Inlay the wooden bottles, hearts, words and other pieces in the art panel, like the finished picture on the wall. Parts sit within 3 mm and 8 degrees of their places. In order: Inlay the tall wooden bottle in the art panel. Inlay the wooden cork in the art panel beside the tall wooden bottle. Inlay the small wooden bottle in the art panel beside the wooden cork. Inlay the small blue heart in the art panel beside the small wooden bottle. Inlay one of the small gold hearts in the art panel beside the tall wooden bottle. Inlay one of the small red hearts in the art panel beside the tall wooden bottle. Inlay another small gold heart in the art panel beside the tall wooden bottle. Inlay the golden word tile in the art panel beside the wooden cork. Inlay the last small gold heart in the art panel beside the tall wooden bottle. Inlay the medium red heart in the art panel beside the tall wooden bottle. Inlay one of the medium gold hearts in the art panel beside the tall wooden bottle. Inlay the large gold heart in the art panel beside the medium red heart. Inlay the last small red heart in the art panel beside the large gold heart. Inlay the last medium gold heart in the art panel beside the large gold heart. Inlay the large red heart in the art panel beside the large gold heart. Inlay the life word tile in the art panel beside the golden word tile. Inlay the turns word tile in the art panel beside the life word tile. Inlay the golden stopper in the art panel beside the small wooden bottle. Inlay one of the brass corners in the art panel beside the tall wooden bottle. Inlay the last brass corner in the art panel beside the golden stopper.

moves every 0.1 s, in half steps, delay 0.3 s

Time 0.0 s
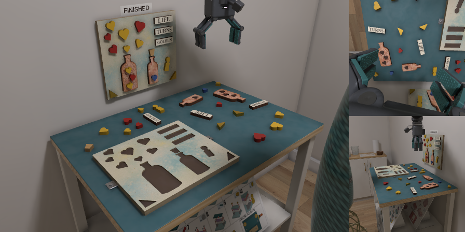C528 R533561483500600500408500461112e640460449

hold
B498500505
B493500517
B486500533
R497498495 B479499548
R497498495 B474499560
R497500495 B472498566
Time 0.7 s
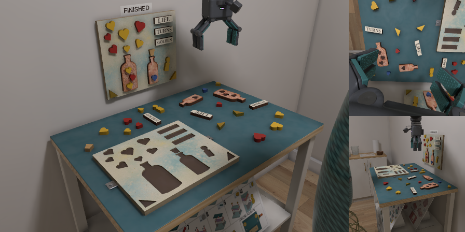C528 R529561478500600499409500458112e638460448

B471498568
R498500499 B472498563
B474499556
B479499546
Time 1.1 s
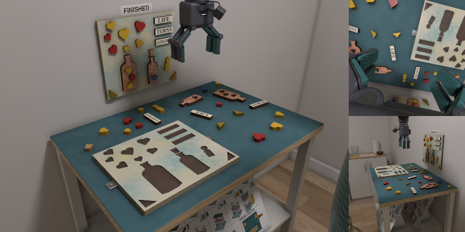C528 R511561448500600500419500441112e625460441

R503500503 B486499533
B493500516
R501500504
hold
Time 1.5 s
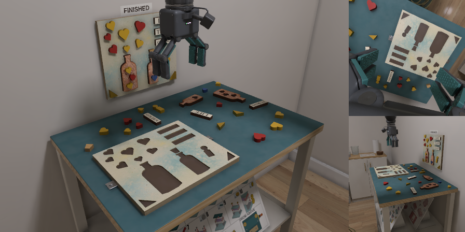C528 R501561421500600500429500429112e614460431

hold
hold
R501500503500500500468
R505502510
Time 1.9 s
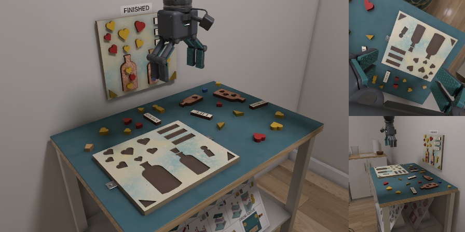C528 R501561419500600500430500428112e613460429

R514508528
R525516548
R535524569
R543532583500498500500e536514551
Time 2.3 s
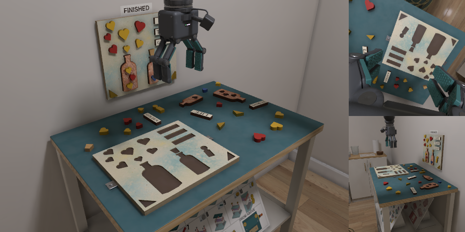C528 R502561420500600500430500428089e613460430

R546540588e537518556
R546544588e532518552
R544544587e531518547
R544544587e531520547
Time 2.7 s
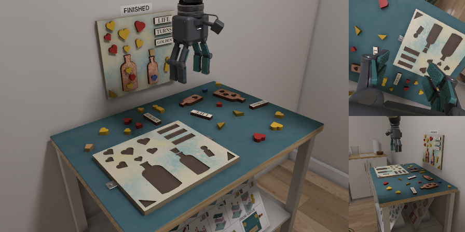C528 R510567436500600499431500428080e620462438

R544544587e530522545
R544544587e530522545
R545544585e530524545
R545544585e529526542
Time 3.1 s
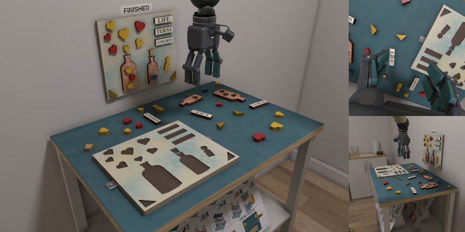C528 R520577456500600499431499428080e627466450

R547544586503498499500e529528541
R545544585e529530541
R544544587e527530540
R544544587e527530540
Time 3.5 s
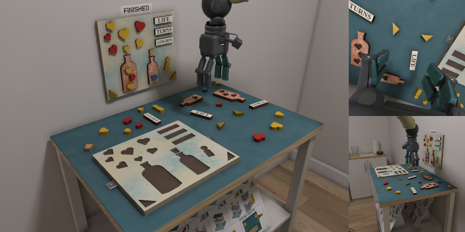C528 R532589477500600499431500427080e636474462

R544544587e527534540
R543542585
R537532570
R529520555
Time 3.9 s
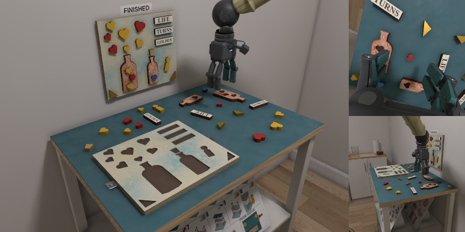C528 R540597494500600500432500427080e641479470

R517524533
R508530513e497516516
R501526504e495512511
R500514500
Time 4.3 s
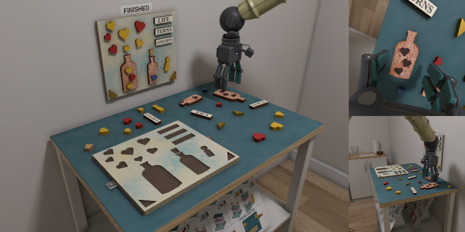C528 R548604509500600500432500427080e647486476

R499504497500498500500
R499500497
hold
hold
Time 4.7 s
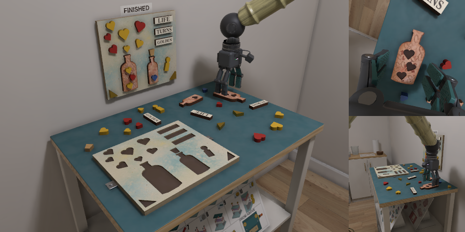C528 R549609510500600500432500427080e646488478

hold
hold
hold
R499498497
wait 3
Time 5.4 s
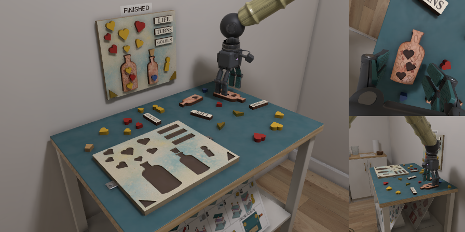C528 R549609510500600500432500426080e646488479

R500510500500500500494
R500520500
R500522500
R500516500
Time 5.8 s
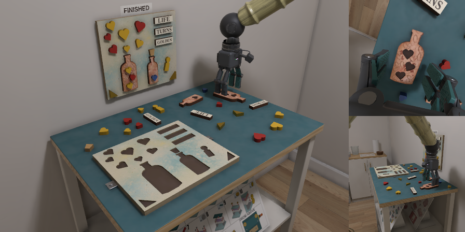C528 R548609510500600500432500426080e646488478

R501510498
R501504498500502500477
hold
hold
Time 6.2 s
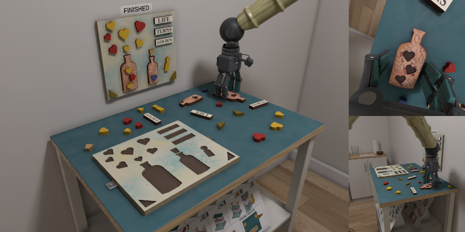C528 R548613510500600500432500426074e644489479

hold
hold
R500490500
R499478497500498500500
R497464495500496500500
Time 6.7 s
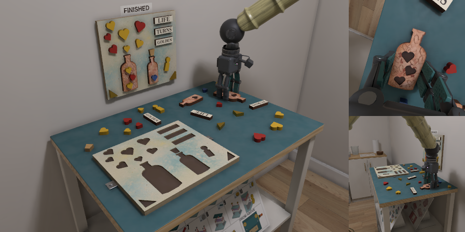C528 R549614510500600500432500427057e644489479

R495458490500492500500e515490492
R486462471500478500500e512492495
R476472451500460500500e501496496
R464482426501446498500e489498496
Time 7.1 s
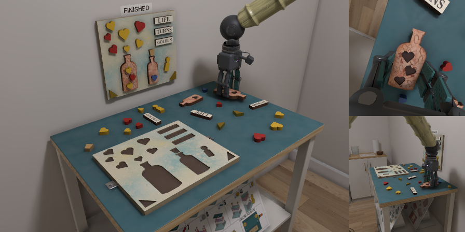C528 R548609509500600500433500426058e645488478

R455490409501438498500e480502498
R453496402500434500500
R454498400497432501500
R454498400497432501500e466508502
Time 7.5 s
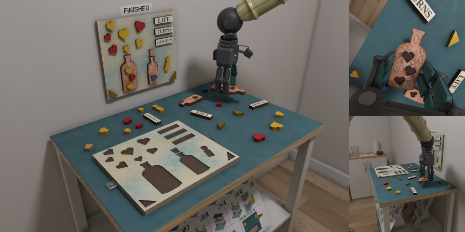C528 R543603499501600500456500410058e646487477

R453500402500432500500e460512502
R451502401500434500500e456512501
R451500401497434501500
R454500400497432501500
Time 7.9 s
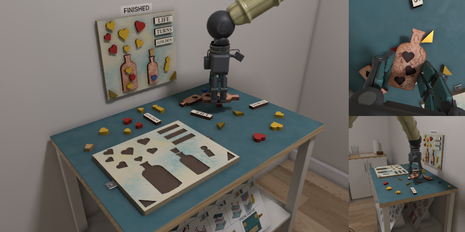C528 R533602477500600500506500400058e638487476

R454500400498432499500e445514495
R451500401498434499500e441518494
R452500404497434501500e440520492
R453498402499434502500e437520489
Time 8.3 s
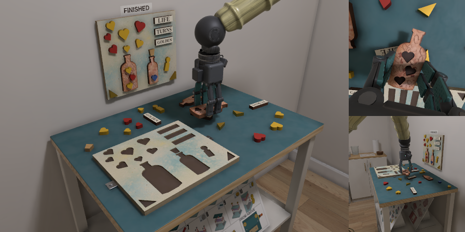C528 R522603455500600501555500417058e627489475

R454498400500434500500e431520485
R453500402498434499500e430522482
R453502402498432499500e429524480
R453502402497432501500e428526476
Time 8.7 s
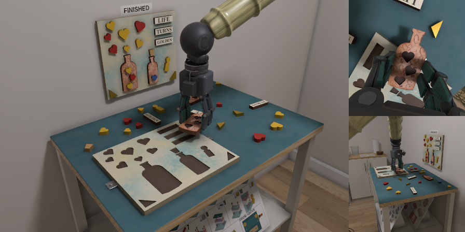C528 R512602433500600501589500455058e613493473

R453500402499434502500e429528472
R453500402500434500500e426532469
R454502404500434500500e427532467
R462508419497442501500
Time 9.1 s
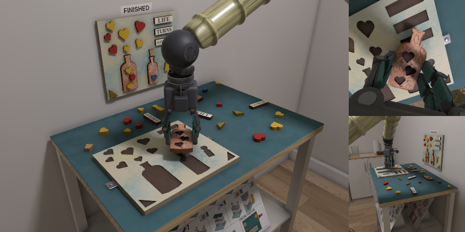C528 R501603412501600500600499506058e596498468

R472510441497456501500
R485514468500472500500
R494518486500486500500
R497516495
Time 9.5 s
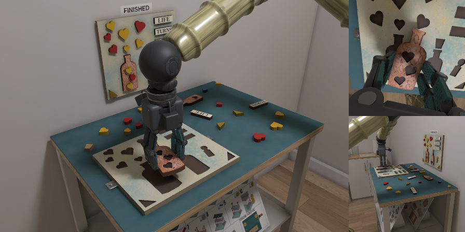C528 R491603391501600500585499552058e581505461

R501512498
hold
hold
hold
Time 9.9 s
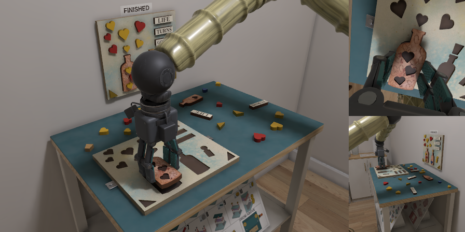C528 R489607387501600500578500563058e576508459

hold
R500500500
hold
R501502503
hold
R500500500
hold
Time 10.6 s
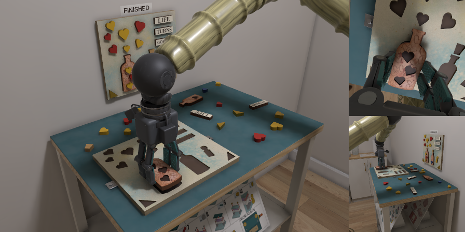C528 R489608387501600500578500563058e576508459

hold
R500502500
R501506498501500503500
R499508497e499506504
R498510499
R500512500
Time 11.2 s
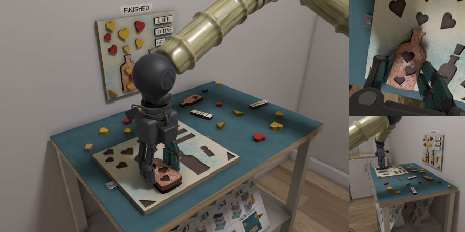C528 R489608387501600500578500563058e576508459

R500512500
hold
hold
R500502500500500500511
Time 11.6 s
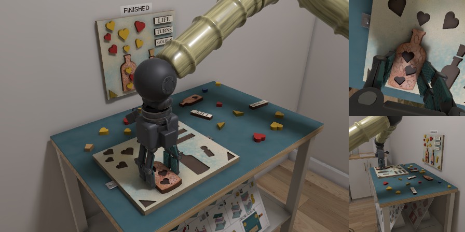C528 R489611387500600500578500563058e575509459

hold
hold
hold
R500496500
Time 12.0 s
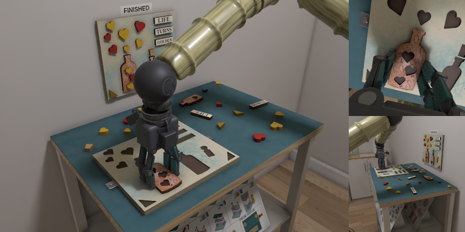C528 R489611387500600500578500563060e575510459

R500488500
R500478500
R497474501500502500500
R490474505500508500475
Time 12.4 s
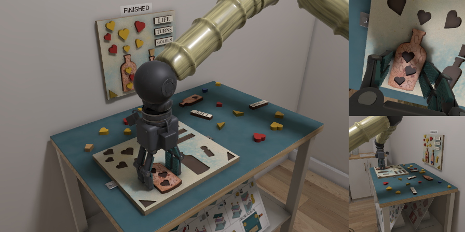C528 R489611387500600500578500563069e575509459

R474478517500524500500
R458484527500540500500e493494487
R450490533500554500500e488496484
R448494534500566500500e486492477
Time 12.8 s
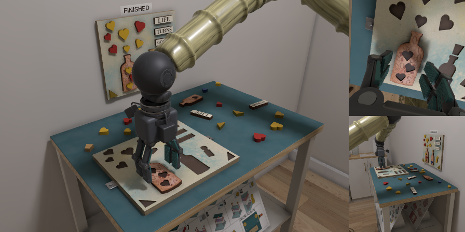C528 R487605388500600500581500559065e576507458

R448496534500570500500e484488472
R448498534502570501500e482490471
R449500535502572501500e482494471
R449500535501572503500e480496469
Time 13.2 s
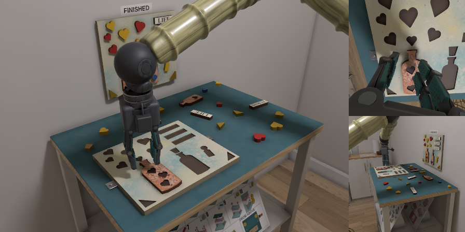C528 R478604394500600500597500525044e574506455

R448498532499570502500
R448498532500570500500
R448500534502570501500
R449500535501570503500e474504469
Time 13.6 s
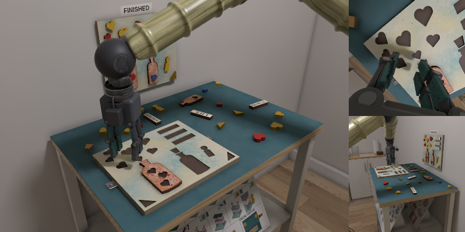C528 R465603403500600500593500464044e568505447

R449498535501572503500e473512473
R449500535500572500500
R448502532500570500500
R448504532501568503500
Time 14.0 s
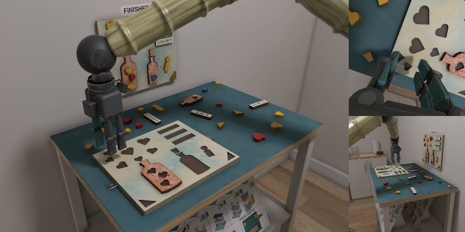C528 R453603410500600500561500421044e562506439

R450506533501558503500
R453510531502546501500
R468516522500528500500
R485518508499514502500
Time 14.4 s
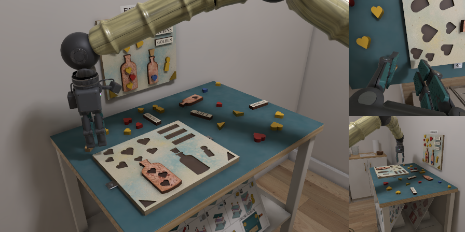C528 R443604417501600500518500402044e556509434

R497514503
R499510502
R500508500
hold
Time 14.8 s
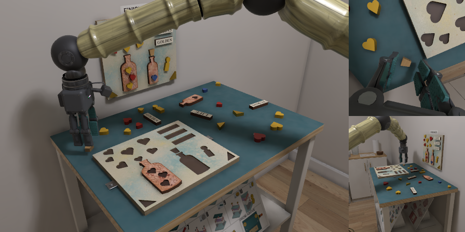C528 R436607422501600499494499400044e551515430

hold
hold
hold
R500510500500500500495e498508506
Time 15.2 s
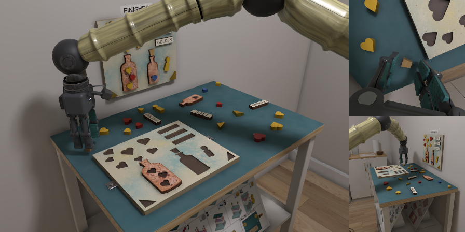C528 R436609422500600499494499400044e551516430

R500520500e496514507
R500522500e495510503
R500518500e496508501
Re497506503
R500504500
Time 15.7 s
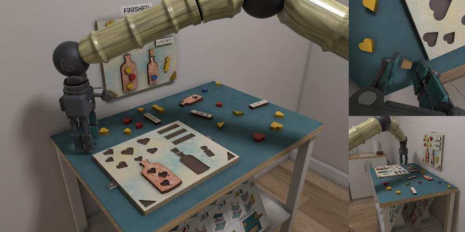C528 R436611422500600500494500400039e551517431

hold
hold
R500500500500500500473
R500500500
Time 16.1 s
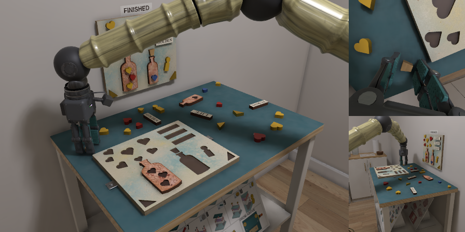C528 R436613422500600499494499400039e550519432

hold
hold
R500498500
R500488500
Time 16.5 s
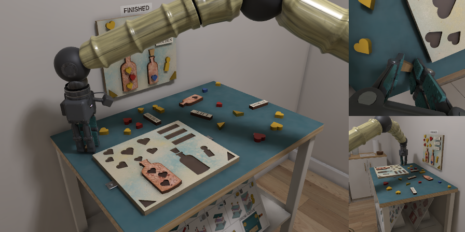C528 R436613422500600499493499400022e550519432

R501476498
R504466499502498501500
R511460497500492500500
R533464496500482500500
